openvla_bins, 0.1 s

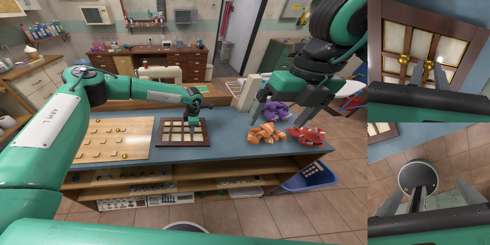R 239 -4 318, 0 73 69, 100 4 -5, 110. L 44 40 678, 1 72 69, 7 69 -72, 22. Base. Camera 531, 0 -72 -69

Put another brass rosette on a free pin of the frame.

128 128 128 128 128 128 255 128 128 128 128 128 128 85 128 128 128
